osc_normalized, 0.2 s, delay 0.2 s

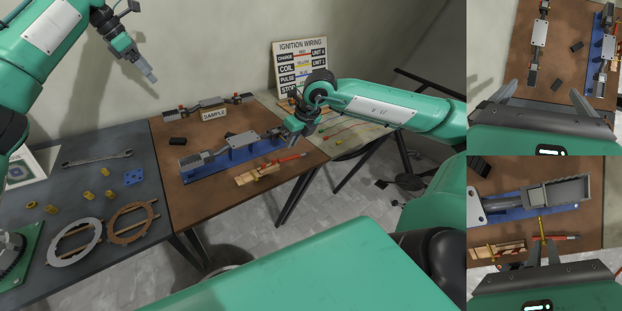R 460 -358 900, 11 2 -99, 14 -99 0, 14. L 775 56 1083, 6 -42 -90, -99 -14 0, 110. Head -19 46. Camera 131 -28 1273, 66 -22 -72, -32 -95 0

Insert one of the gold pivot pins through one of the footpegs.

[0.023, 0.002, -0.051, -0.002, 0.032, -0.014, 1.00, 0.000, 0.000, 0.000, 0.000, 0.000, 0.000, -1.00, 0.000, 0.000]
